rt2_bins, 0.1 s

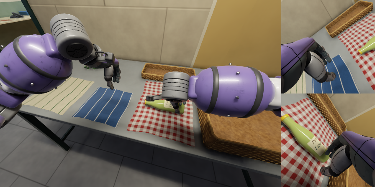R 522 -63 98, 1 -33 -94, 100 1 0, 35, tips 15 21 124, 21 71 126, 4 71 126, -13 71 122. L 493 212 203, 0 0 -100, -100 0 0, 30, tips 15 -23 124, 21 -69 126, 4 -69 125, -12 -70 122. Base. Head 14 43. Camera 180 21 471, 71 18 -68, 25 -97 0

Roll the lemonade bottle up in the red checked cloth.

0 120 124 128 137 128 126 179 128 125 128 128 126 128 128 128 128 128 127 128 123 123 118 128 128 128 184 128 125 128 128 128 128 128 128 128 128 128 128 128 128 128 128 128
